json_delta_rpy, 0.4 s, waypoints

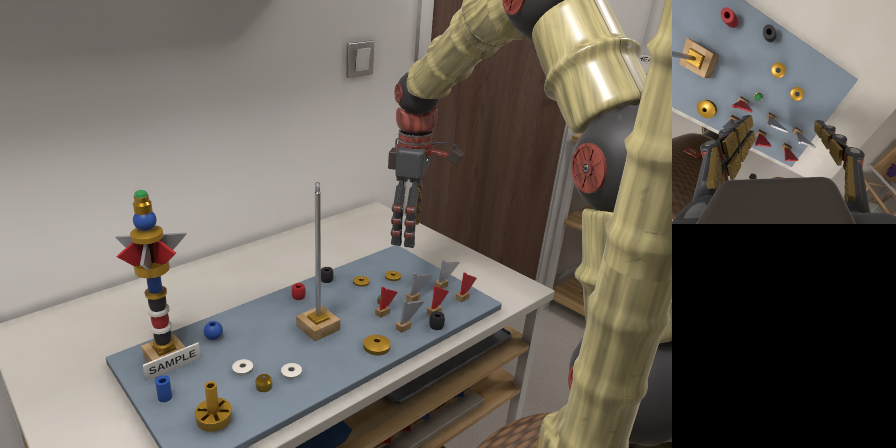R 611 -198 941, -2 1 -100, 60 -80 -1, 97. Base. Camera -172 520 1471, 74 -51 -44, -56 -83 1

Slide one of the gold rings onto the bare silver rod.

{"arm": {"position": {"x": 44.7, "y": -9.7, "z": -40.2}, "rotation": {"roll": -0.4, "pitch": -0.8, "yaw": 11.7}, "grip": 0.37}, "base": {"forward": -0.1, "left": 0.1, "turn_left": 0.0}}
